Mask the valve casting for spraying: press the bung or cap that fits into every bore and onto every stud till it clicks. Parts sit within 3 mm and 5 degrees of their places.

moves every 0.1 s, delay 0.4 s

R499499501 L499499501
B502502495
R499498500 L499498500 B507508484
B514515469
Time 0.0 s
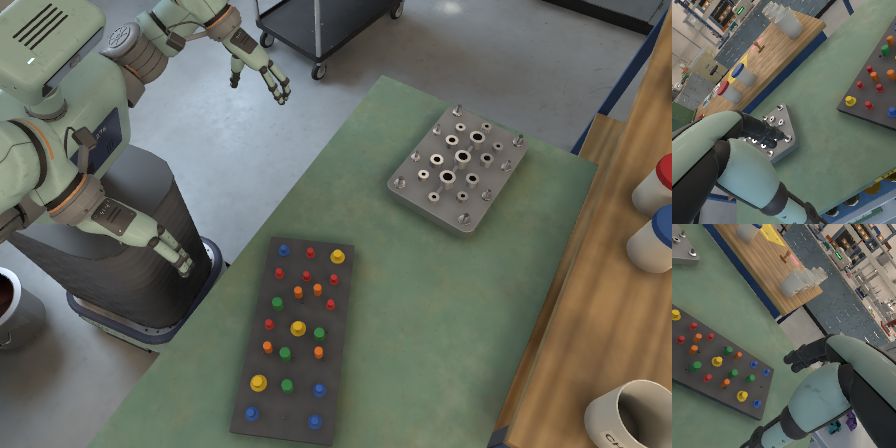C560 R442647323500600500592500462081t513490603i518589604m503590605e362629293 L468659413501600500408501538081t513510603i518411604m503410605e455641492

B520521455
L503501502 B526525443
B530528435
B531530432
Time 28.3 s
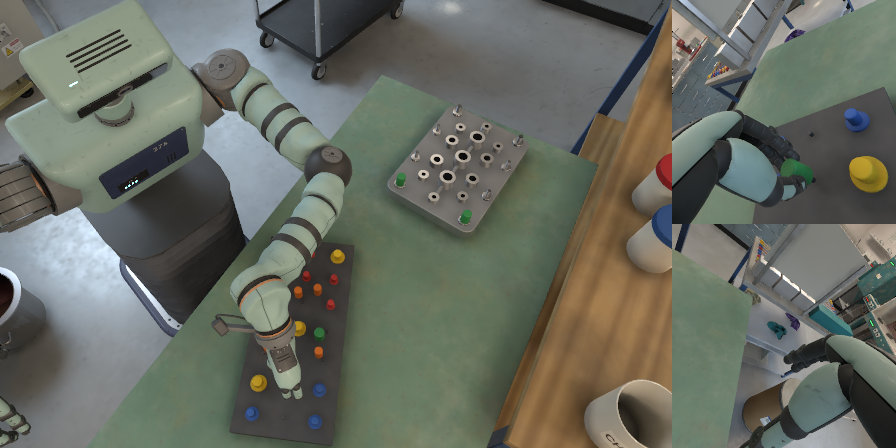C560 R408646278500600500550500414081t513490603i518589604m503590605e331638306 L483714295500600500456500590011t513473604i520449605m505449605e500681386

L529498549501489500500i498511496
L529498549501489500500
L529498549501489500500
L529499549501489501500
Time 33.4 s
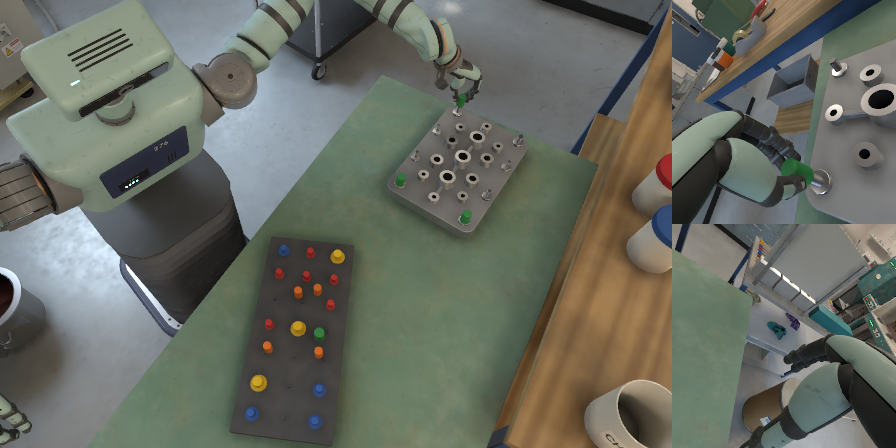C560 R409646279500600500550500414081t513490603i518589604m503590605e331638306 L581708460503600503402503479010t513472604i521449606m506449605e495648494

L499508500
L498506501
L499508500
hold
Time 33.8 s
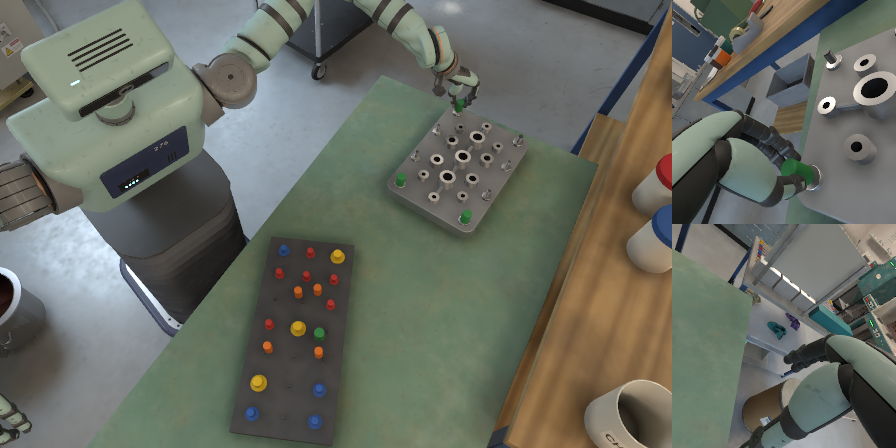C560 R409646279500600500550500414081t513490603i518589604m503590605e331638306 L580713460504600503402504479010t513472604i521449606m506449605e495649493

hold
hold
L499503501t501490497i499506498m499505498
L499499501t500499500i500500501m500500501
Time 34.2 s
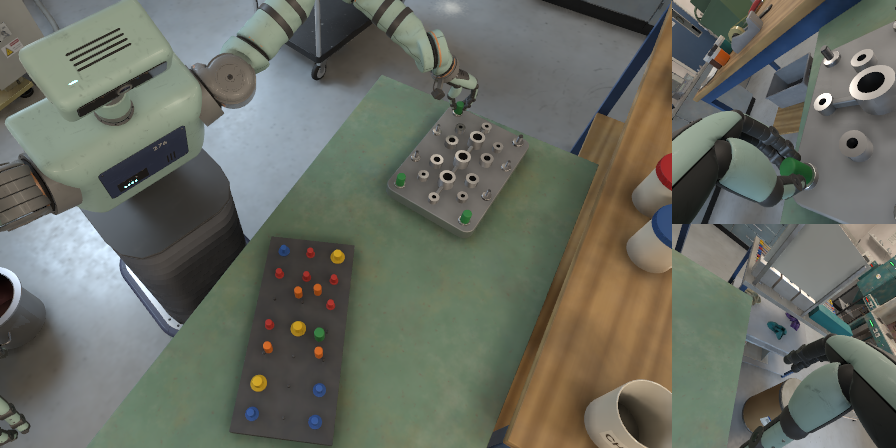C560 R408646278500600500550500414081t513490603i518589604m503590605e331638306 L581715460504600503402505479010t513472604i521449606m506449605e496649493

L499498501t500501500i500499500m500499500
L499496501t500502500i500498500m501498500
L499488501t500502499i499498499m500498499
L497480498t500502500i499497500m500497500
L489479484500503500500t500505500i499494499m500495500
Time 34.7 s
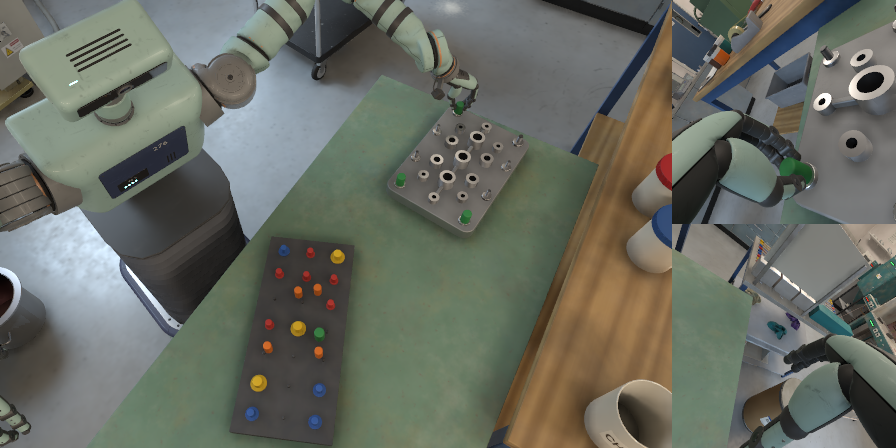C560 R409646278500600500550500414081t513490603i518589604m503590605e331638306 L581715460504600503402504479011t512472604i521448606m505448605e496649493

L480483469500505501500t500504500i500495499m500496500
L475490460500507501500t500503500i500497499
L472496456500508501500e507505497
L471498454500508501500i500501500e510508495
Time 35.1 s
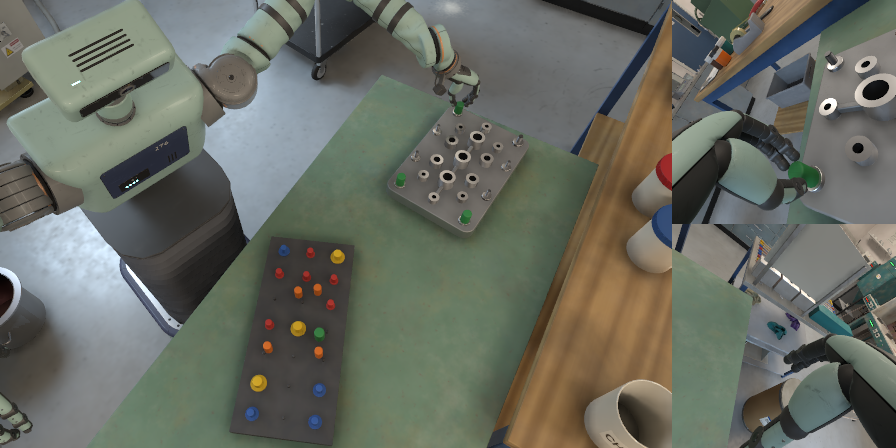C560 R409646279500600500550500414081t513490603i518589604m503590605e331638306 L580710459504600503402504479017t512475604i521446606m506446605e495648494

L472499454499508501500
L472500454499508501500
L471499454500509501500
L471499455500509501500
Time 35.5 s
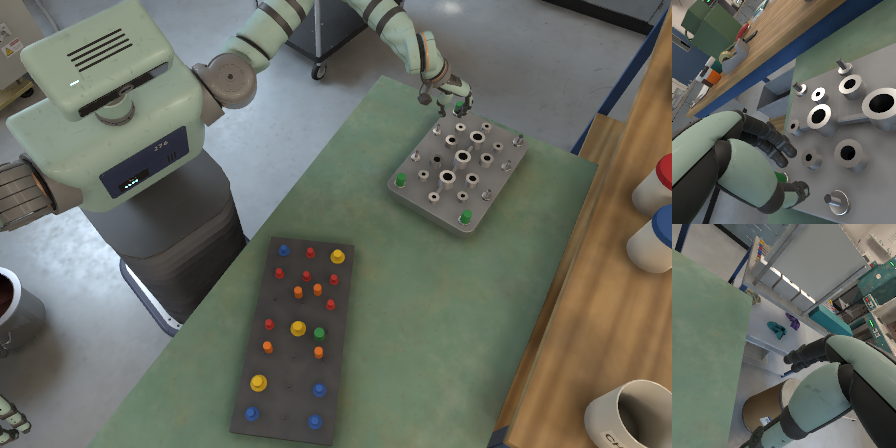C560 R409646278500600500550500414081t513490603i518589604m503590605e331638306 L570706443503600503401503489024t512479604i520441605m506442605e495648493

L472500455499508501500
L472500455499508501500
L471500455499508501500
L471500455500508500500
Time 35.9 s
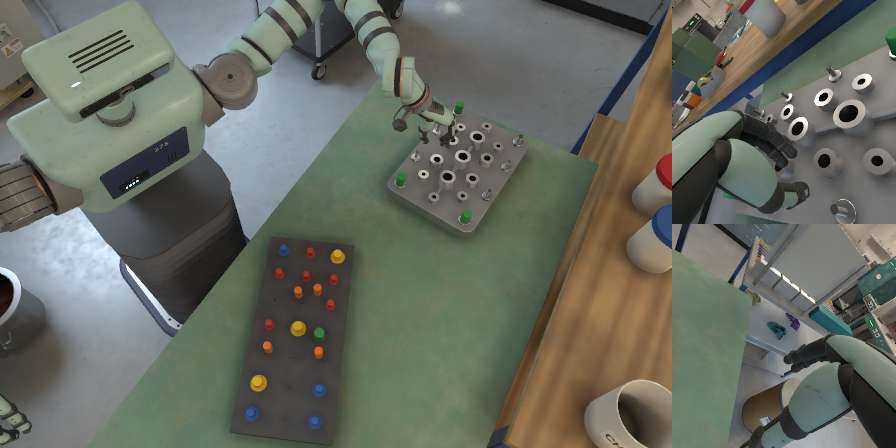C560 R409646278500600500550500414081t513490603i518589604m503590605e331638306 L558706422503600502400503501024t512479604i520442605m506442605e501651489

L472499455500509500500e523515464
L472499455499509501500
L471499455499508501500
L471500456500508501500
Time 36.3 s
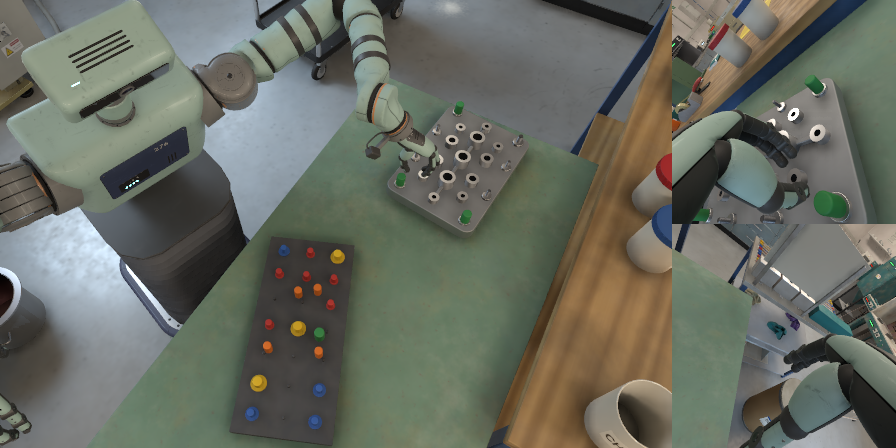C560 R409646278500600500550500414081t513490603i518589604m503590605e331638306 L546707402502600501401502513024t512479604i520442605m506442605e511658479

L472500455500508500500
L472500455499508500500
L472499456499509501500
L471499456499509501500
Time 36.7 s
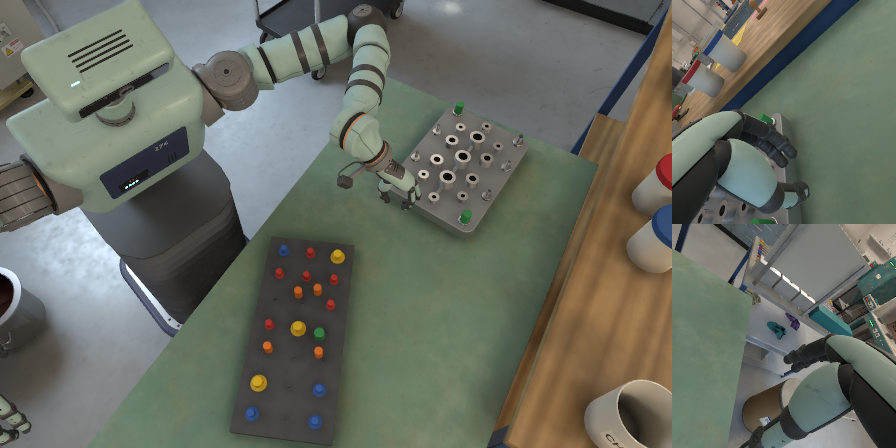C560 R409646278500600500550500414081t513490603i518589604m503590605e331638306 L534707381502600501403501526024t512479604i520442605m506442605e520664462

L471499456499508500500
L472499456499508500500
L472499456499508501500
L472500456499508501500
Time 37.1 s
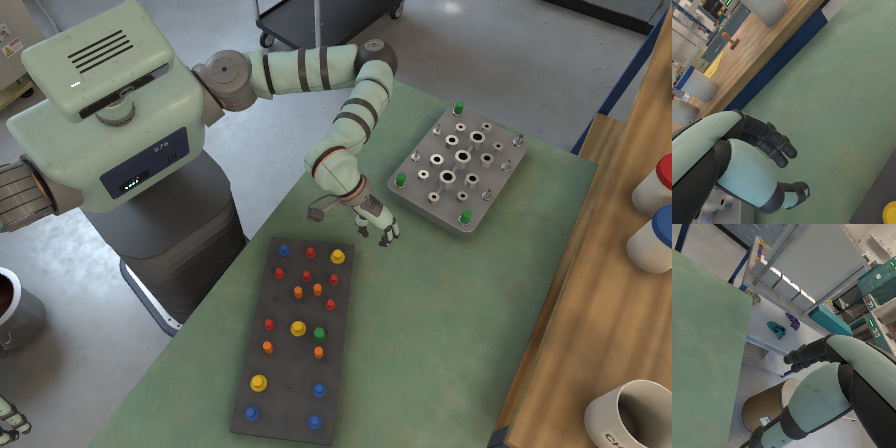C560 R409646278500600500550500414081t513490603i518589604m503590605e331638306 L523707364501600501407501537024t512479604i520442605m506442605e524668441

L473500456499509500500
L475501459499508500500
L478503465498507500500
L484506476498505501500
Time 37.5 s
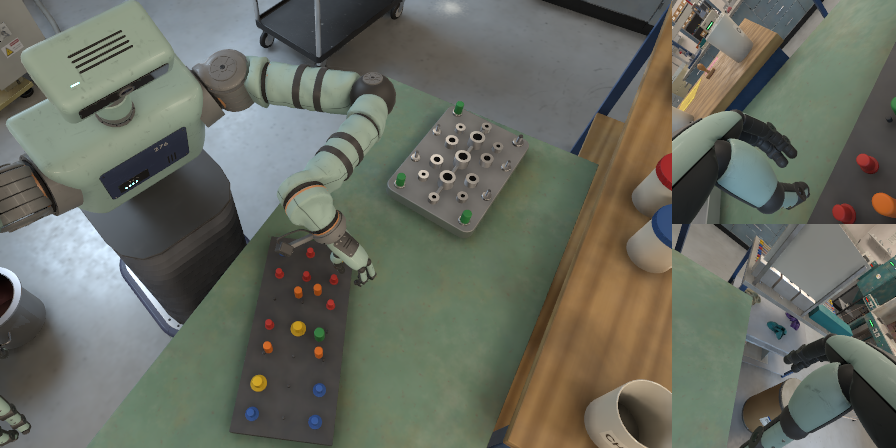C560 R409646278500600500550500414081t513490603i518589604m503590605e331638306 L509707341500600501413500549024t512479604i520442605m506442605e521670420

L492507487
L497504496499501500500
hold
hold
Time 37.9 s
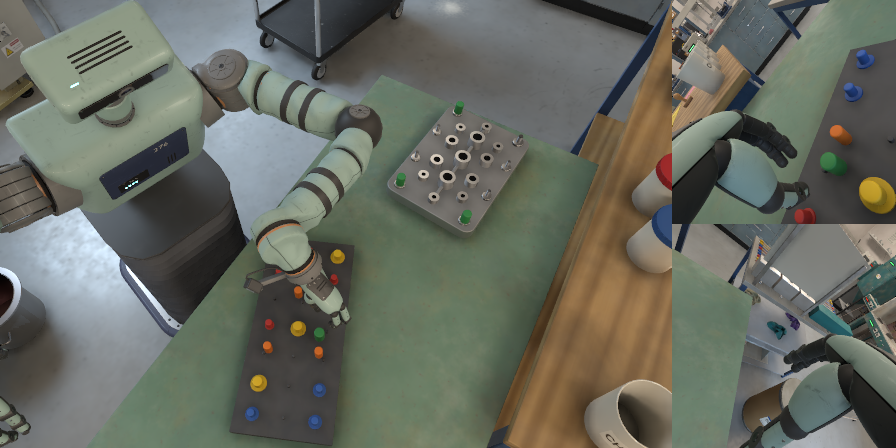C560 R408646278500600500550500414081t513490603i518589604m503590605e331638306 L499708324500600501419499558024t512479604i520442605m506442605e514673402

L500498501
L500499501
L500505501
L501511502
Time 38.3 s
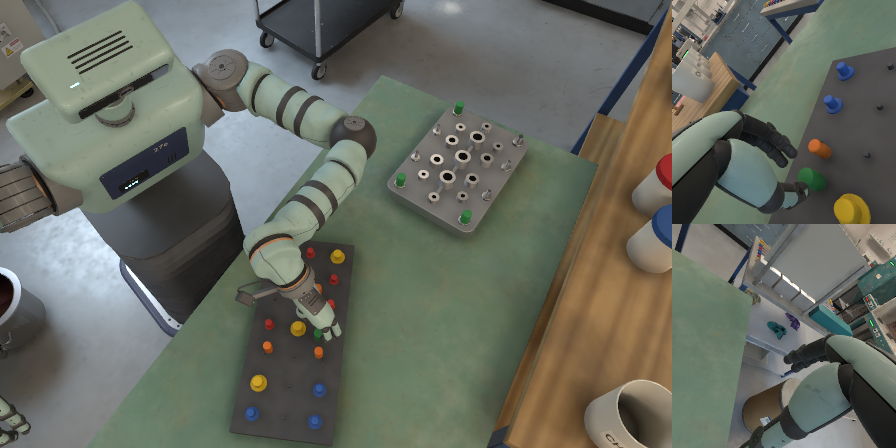C560 R408646278500600500550500414081t513490603i518589604m503590605e331638306 L496711318500600500421500561024t512479604i520442605m506442605e512675399

L500513502
L500511502t501499500i500502500m499502500
L500507502t501497500i500504500m499505500
L500504501
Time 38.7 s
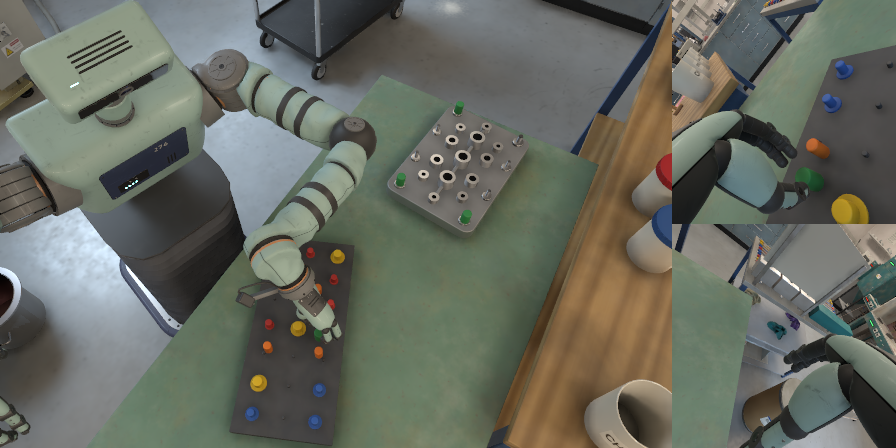C560 R408646278500600500550500414081t513490603i518589604m503590605e331638306 L496713318500600500421500561024t512479604i520442605m506442605e512676399

L500502501t500497500i500504500m500505500
L500501502t500497500i500504500m500505500
Li500504500
Lt500502500i500504500m500499500
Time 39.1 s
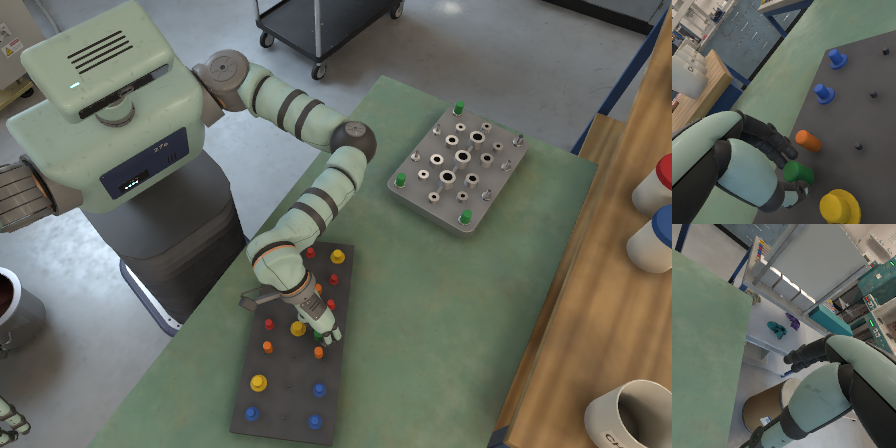C560 R408646278500600500550500414081t513490603i518589604m503590605e331638306 L496718318500600500421500561020t513478604i520445605m505445605e512679400

Li500505500m500499500
Lt500493498i499502499m500504498
Lt501485496i498505498m500508497
Lt501488497i499503498
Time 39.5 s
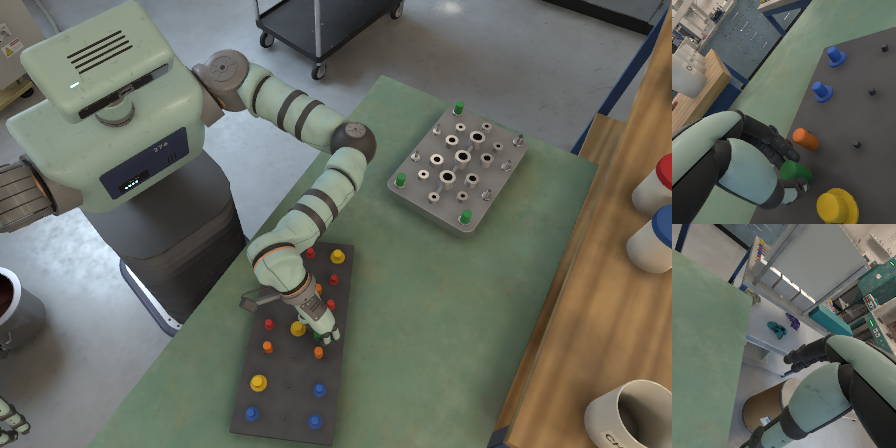C560 R408646278500600500550500414081t513490603i518589604m503590605e331638306 L496718318500600500421500561015t513476604i520449605m505449606e512680400

L500498502t501488497i499505498
Lt501488497m499508497
L500498502
hold
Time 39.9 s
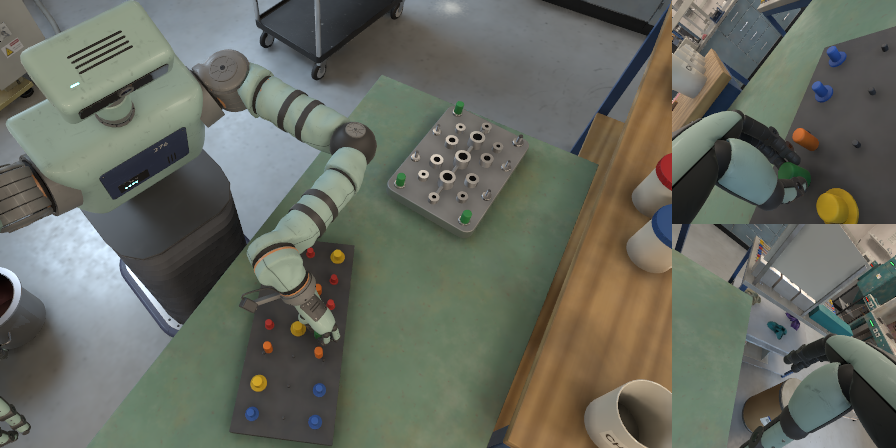C560 R408646278500600500550500414081t513490603i518589604m503590605e331638306 L496719318500600500421500561011t513474603i520452605m505449605e512680400

Lt500488496
hold
L500493502
L500484502
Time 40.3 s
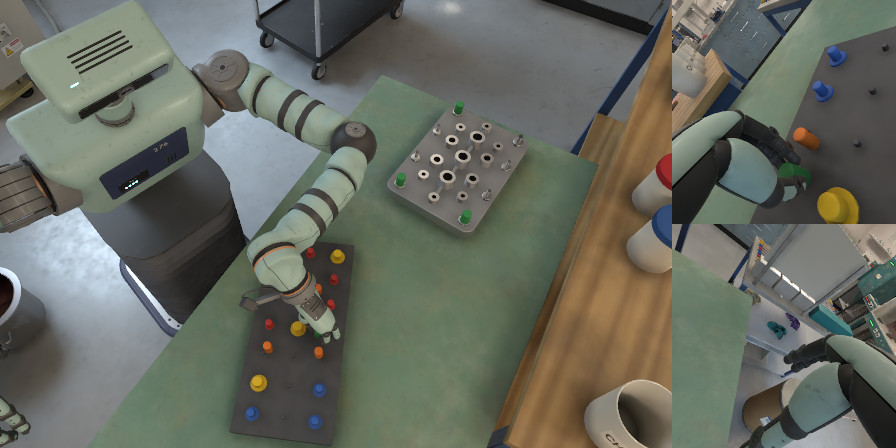C560 R408646278500600500550500414081t513490603i518589604m503590605e331638306 L496718318500600500421500561010t514474604i520452604m505449605e512680400

L505475506500499500500
L513466514500497500500e506486510
L523468524500495500500
L532480533500494500500t499487496m500509496
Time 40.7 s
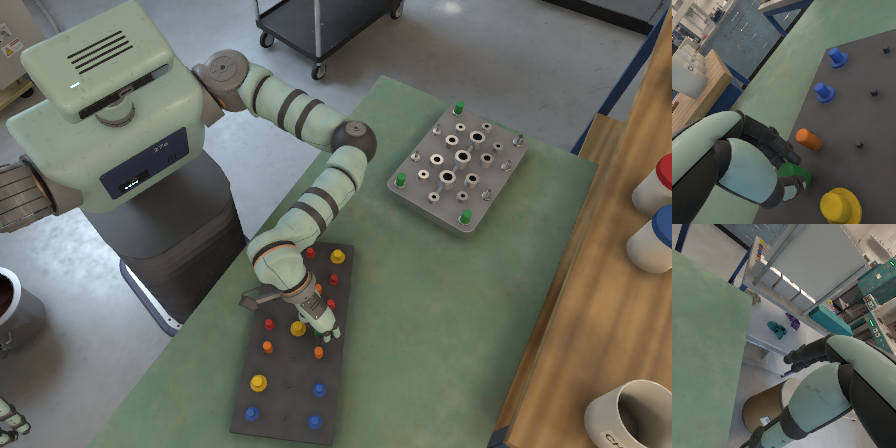C560 R408646278500600500550500414081t513490603i518589604m503590605e331638306 L496718318500600500421500561010t514473604i520452604m504449605e512679400

L538490538500493500500t499485495i499506498m500510496
L539496540500493500500t499483494i499507497m500511495
L539498540500493500500t500482493
L540498540501493500500t500482493i498507497m500513494
